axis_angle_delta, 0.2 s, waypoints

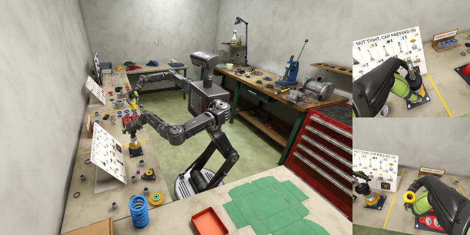R 496 -366 308, 9 49 -87, 98 -19 -1, 31, tips 15 22 124, 23 67 125, 7 68 125, -10 43 56, -22 42 51. L 551 -119 208, 0 -49 -87, -100 1 0, 89, tips 15 5 125, 23 -98 127, 6 -100 125, -10 -40 66, -21 -39 60. Base. Camera 607 951 929, -30 -80 -51, -94 35 0

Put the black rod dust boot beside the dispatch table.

right position: 0.0 0.0 0.0; gripper: 1.6; thumb: 0.1 2.1 -0.6; index: -0.1 -1.1 -0.3; middle: -0.1 -1.0 -0.4; ring: 0.0 -0.1 0.1; little: 0.1 -0.1 0.1
left position: 0.0 0.0 0.0; gripper: 8.3; thumb: 0.0 -0.4 0.0; index: 0.0 0.0 -0.1; middle: 0.0 0.5 0.0; ring: 0.0 0.0 0.0; little: 0.0 0.0 0.0
base: 0.0 0.0 0.0
